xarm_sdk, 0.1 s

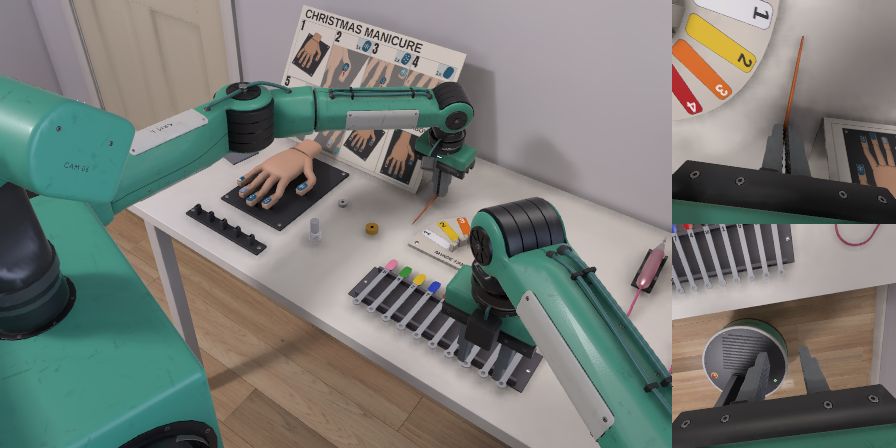R 469 -216 184, 1 0 -100, 28 -96 0, 36. L 820 183 33, 11 6 -99, -23 97 4, 4. Base. Camera 63 -448 793, 45 59 -67, 79 -61 0
right.set_servo_cartesian([468.5, -215.9, 183.5, -179.9, -0.4, 16.2])
right.set_gripper_position(276)
left.set_servo_cartesian([820.3, 183.3, 32.7, 177.9, 6.7, -166.8])
left.set_gripper_position(34)
base.move(0.0, 0.0, 0.0)

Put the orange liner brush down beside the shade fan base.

right.set_servo_cartesian([468.7, -215.7, 183.5, -179.9, -0.4, 16.2])
left.set_servo_cartesian([823.2, 184.7, 21.6, 177.7, 9.8, -166.8])
left.set_gripper_position(43)
base.move(-0.1, 0.0, 0.0)
